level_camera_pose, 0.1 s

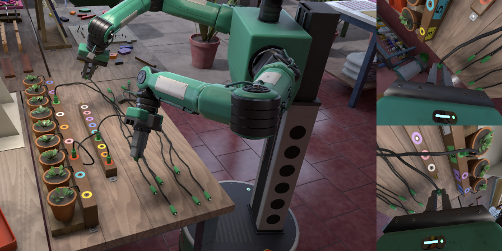R -339 644 1319, -33 94 12, -93 -30 -20, 12. L -93 639 841, -15 81 -57, 58 54 61, 12. Camera 803, 4 54 84, 100 -8 0
R415661580467594512407470480012 L477660460485581443558554561012

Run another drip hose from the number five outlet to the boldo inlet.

R420659573469595502405469492000 L471655459476584451551554567000
